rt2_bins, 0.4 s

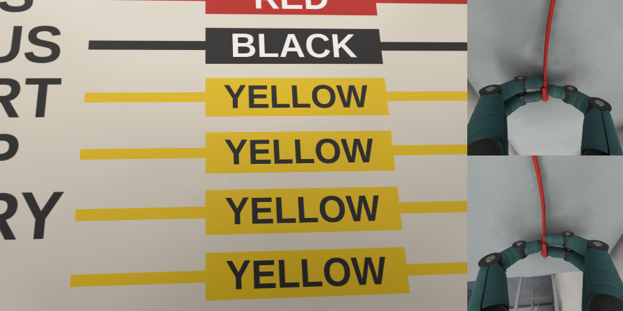R 667 -216 811, 5 -21 -98, 100 0 5, 6, tips 0 -13 130, 12 8 130, -12 11 131. L 661 237 810, 4 20 -98, -100 -1 -4, 7, tips 0 13 129, 12 -11 130, -12 -12 131. Base. Head 0 23. Camera 193 0 982, 92 0 -39, 0 -100 0

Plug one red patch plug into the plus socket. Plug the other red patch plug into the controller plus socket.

0 127 152 172 128 128 125 255 128 130 127 128 127 128 128 126 127 129 109 167 124 129 128 255 128 128 128 128 128 128 128 128 128 128 128 128 128 128
